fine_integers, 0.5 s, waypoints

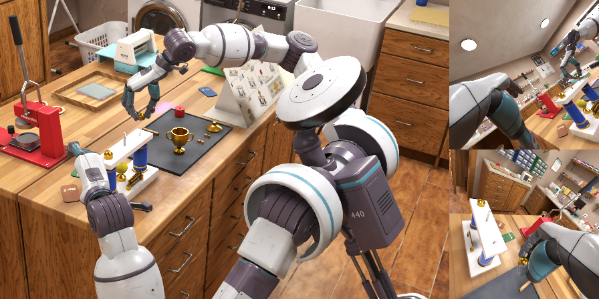R 752 8 182, 1 -1 -100, 67 74 0, 14, tips 22 41 153, 33 76 154, 8 75 154. L 565 431 223, 69 -31 -66, -60 28 -75, 119, tips 21 14 152, 30 -130 154, 6 -130 154. Base. Camera -403 1302 1081, 47 -73 -51, -81 -58 8
75209,751,18232,11291,29204,-22,1412,2157,4089,15264,3322,7587,15427,813,7495,15407,56514,43056,22266,-13553,21122,-9575,11900,2133,1353,15193,2993,-12962,15359,578,-13014,15447,0,0,0

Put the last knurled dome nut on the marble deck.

70451,6305,20552,6107,30742,-94,19,2157,5789,14764,3222,6687,15127,791,6626,15058,56497,43049,22246,-13555,21122,-9580,11900,2132,1350,15194,2994,-12957,15361,578,-13008,15449,-2,-6,2
